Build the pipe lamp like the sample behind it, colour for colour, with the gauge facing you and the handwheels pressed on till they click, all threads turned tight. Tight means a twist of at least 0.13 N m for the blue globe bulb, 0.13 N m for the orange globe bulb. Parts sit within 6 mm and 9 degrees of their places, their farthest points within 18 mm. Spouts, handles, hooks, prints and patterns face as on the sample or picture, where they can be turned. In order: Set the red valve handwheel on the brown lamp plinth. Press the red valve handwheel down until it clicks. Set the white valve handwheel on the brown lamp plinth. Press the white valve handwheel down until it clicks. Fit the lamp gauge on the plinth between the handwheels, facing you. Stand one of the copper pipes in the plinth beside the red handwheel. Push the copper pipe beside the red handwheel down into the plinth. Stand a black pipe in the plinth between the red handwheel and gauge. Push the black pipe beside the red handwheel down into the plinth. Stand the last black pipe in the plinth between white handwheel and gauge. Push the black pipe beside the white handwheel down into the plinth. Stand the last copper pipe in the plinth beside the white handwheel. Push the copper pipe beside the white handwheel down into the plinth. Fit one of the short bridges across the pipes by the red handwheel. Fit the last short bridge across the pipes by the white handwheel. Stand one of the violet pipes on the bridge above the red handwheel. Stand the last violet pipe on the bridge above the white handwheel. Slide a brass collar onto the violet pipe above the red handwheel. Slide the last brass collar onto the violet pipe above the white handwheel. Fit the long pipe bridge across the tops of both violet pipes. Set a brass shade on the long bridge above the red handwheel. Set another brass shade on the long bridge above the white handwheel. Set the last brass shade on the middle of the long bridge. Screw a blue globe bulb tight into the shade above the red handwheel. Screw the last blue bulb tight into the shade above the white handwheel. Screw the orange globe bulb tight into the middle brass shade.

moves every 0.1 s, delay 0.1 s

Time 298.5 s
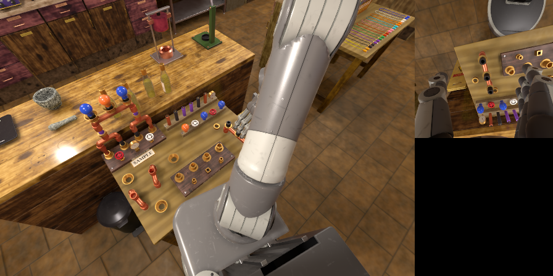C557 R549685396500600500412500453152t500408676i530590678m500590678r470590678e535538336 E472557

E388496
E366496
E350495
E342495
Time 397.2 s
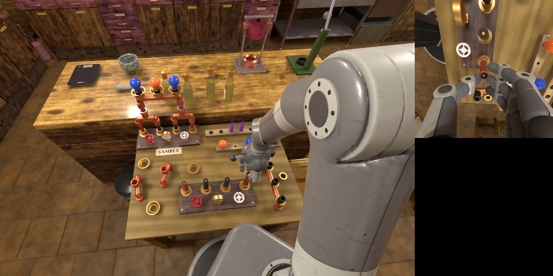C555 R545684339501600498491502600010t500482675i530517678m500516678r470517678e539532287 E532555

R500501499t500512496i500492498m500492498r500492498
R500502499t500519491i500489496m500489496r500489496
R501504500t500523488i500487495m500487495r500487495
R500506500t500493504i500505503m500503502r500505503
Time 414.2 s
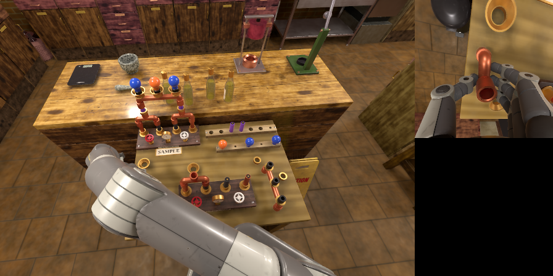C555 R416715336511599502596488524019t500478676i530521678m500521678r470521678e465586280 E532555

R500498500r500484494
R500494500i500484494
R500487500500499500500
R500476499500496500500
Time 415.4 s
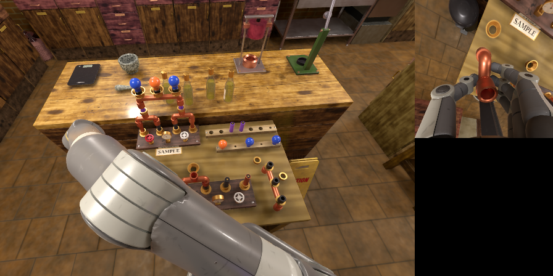C555 R420676336510599506586489549019t500479675i530521678m500521678r470521678e478559273 E532555

R539466501500486499500
R545475501499487499500
R550482501499487499500
R552488501500487499500
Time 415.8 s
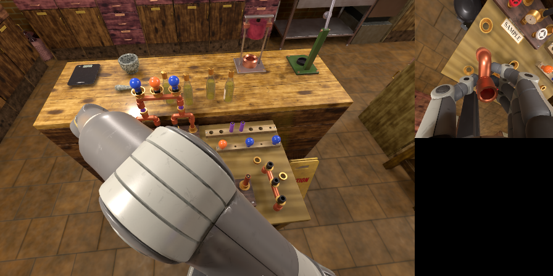C555 R436661336508599508573488567019t500479675i530521678m500521678r470521678e492544270 E532555

R552493500500488499500
R552495500499489499500
R553495501499490499500
R553494501500490500500
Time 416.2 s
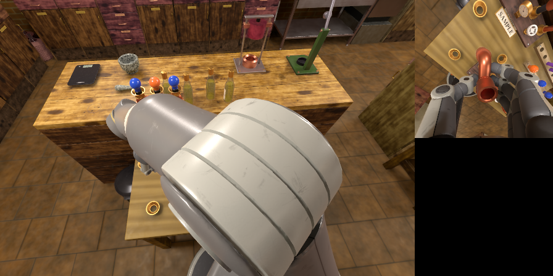C555 R463657336507599509558488581019t500479675i530521678m500521678r470521678e512531267 E532555

R553494500500489500500
R553494500500489499500
R552495501500490499500
R552495501500490499500
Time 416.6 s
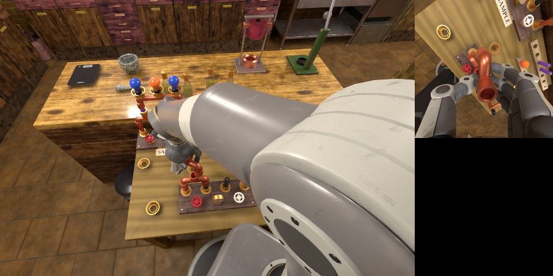C555 R486655337505599511543488590019t500479675i530521678m500521678r470521678e527525262 E532555

R552494500500489499500
R552496500500489500500
R552500501499489500500
R551507501499487499500
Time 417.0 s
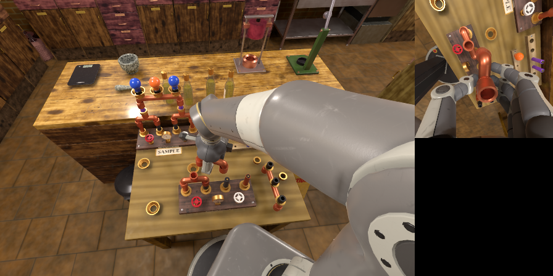C555 R507653337503599512529488595019t500479675i530521678m500521678r470521678e536523258 E532555

R548516501500486499500
R540528501500485499500
R531537500500485499500
R520539500500487500500e488508529
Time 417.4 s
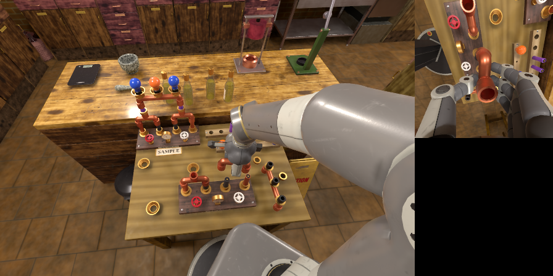C555 R527660337500599512508488599019t500479675i530521678m500521678r470521678e540522260 E532555

R510535500500490500500
R504526499501493499500
R502515500501496500500
R501506500
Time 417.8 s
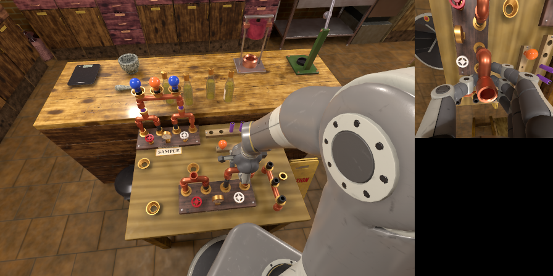C555 R534677337499599512491488599019t500479675i530521678m500521678r470521678e536527273 E532555

hold
hold
hold
R499504498501498499500
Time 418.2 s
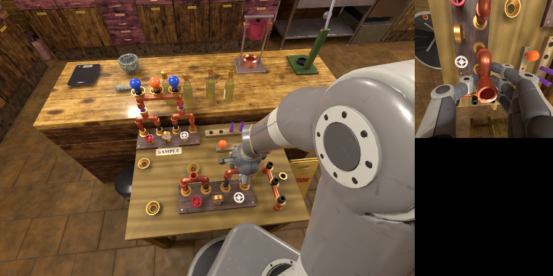C555 R534678337498599512491488599019t500479675i530521678m500521678r470521678e536527273 E532555

R499509497502497499500
R499510498
R500509499501499500500
R500508499
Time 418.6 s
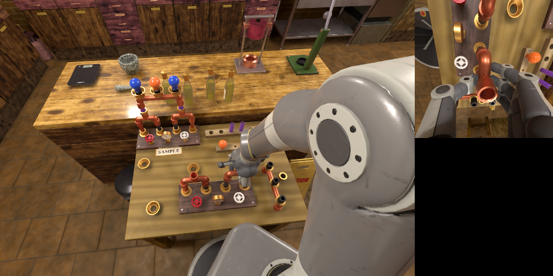C555 R533681336499599514488486598019t500479675i530521678m500521678r470521678e535528276 E532555

R500506499500499500500t500528487i500484494m500482493
R500504499
hold
hold
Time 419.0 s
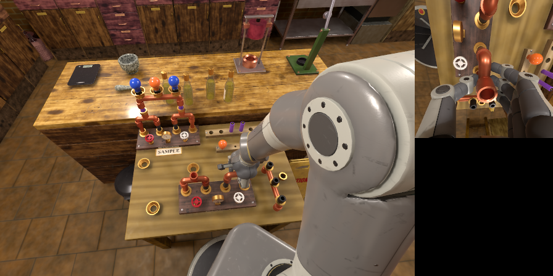C555 R533684336499599514487486598019t500478675i530521677m500521678r470521678e535529278 E532555

hold
R500503500499501500500
R500507500499502500500
R500510500
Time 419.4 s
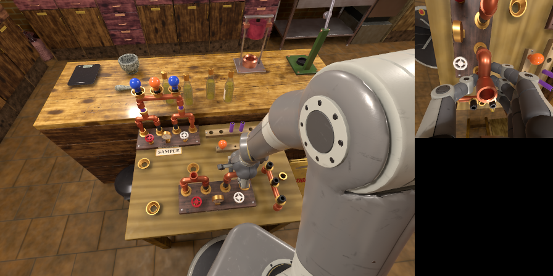C555 R533685336499599513488487598019t500478675i530521677m500521678r470521678e534530280 E532555

R499511500500502500500
R499510500500502500500
R500509500499502500500
hold
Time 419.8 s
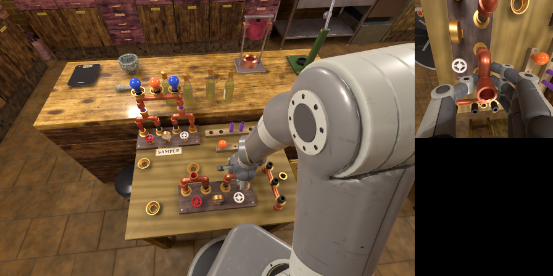C555 R533689336499599513490487599019t500479675i530521677m500521678r470521677e533531283 E532555

R500503500
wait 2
Rt500514494i500492497m500491497r500492497
R500502500t500500501i500499500m500499500r500499500
R500501500t500499500i500501500m500501500r500501500
Rt500498500i500503500m500503500r500503500
R500500500t500497499i500504500m500504500r500504500
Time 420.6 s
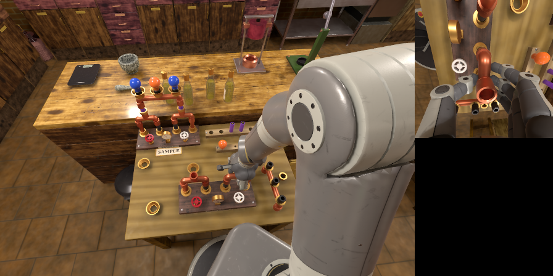C555 R533689336499599513491487599023t500476676i530523678m500523678r470523678e533532284 E532555

R500497500t500492500i500508500m500508500r500508500
R500492500t500489500i500508500m500509500r500508500
R500487500t500492500
R500477500i500504500
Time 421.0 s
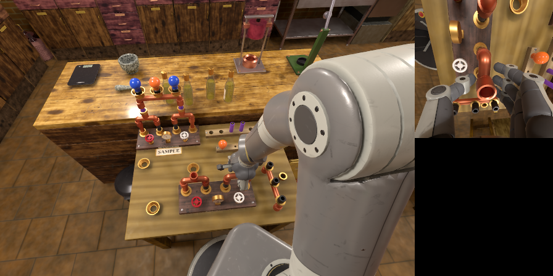C555 R533686336499599513491487599041t500467676i530531678m500531678r470531678e534530280 E532555

R500468501
R500462506t500499500r500501500
R501463515
R501475531498500499500
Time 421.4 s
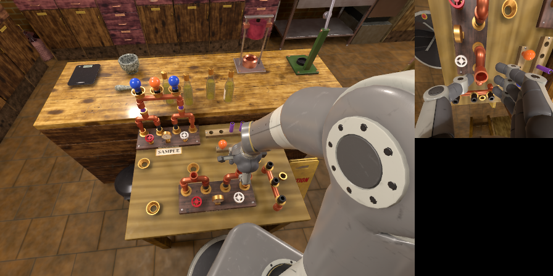C555 R533672338499599513491487599043t500466676i530533678m500533678r470532678e536526270 E532555

R500489546
R500500553
R501505553499500500500e487519539
R502507552e488522540
